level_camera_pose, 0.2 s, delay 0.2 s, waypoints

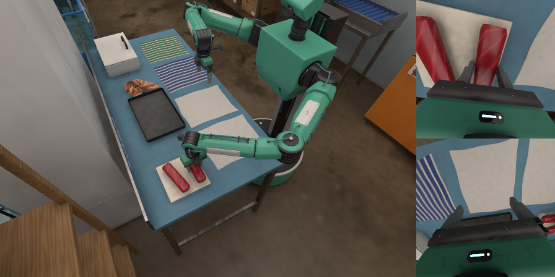R -30 755 989, 0 100 0, 47 0 -88, 110. L -75 938 531, -1 100 1, 88 0 47, 52. Base. Camera 967, -1 80 60, 100 1 0
R492689497500600500547500412110 L481734383499600501588500547052 B500500500

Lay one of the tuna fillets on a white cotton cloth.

L481734383499600501588500548046
